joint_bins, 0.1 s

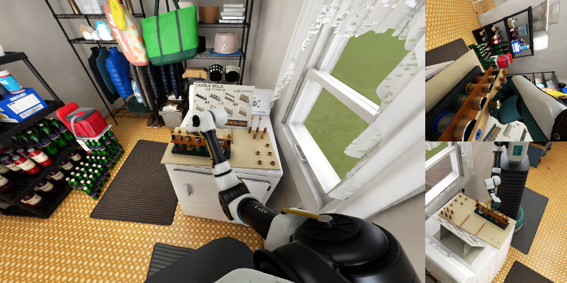R joints 35 3 96 20 -83 -66, 625 -216 1076, 50 -27 -82, 50 87 1, 3, tips 15 32 124, 16 56 126, 7 45 63, -10 42 56, -22 42 51. Torso joints 443. Base. Head -26 43. Camera 67 -39 1558, 66 -32 -69, -44 -90 0

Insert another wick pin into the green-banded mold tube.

128 128 128 128 128 128 12 127 126 128 128 130 128 128 128 128 128 128 128 128 128 128 128 128 128 128 128 128
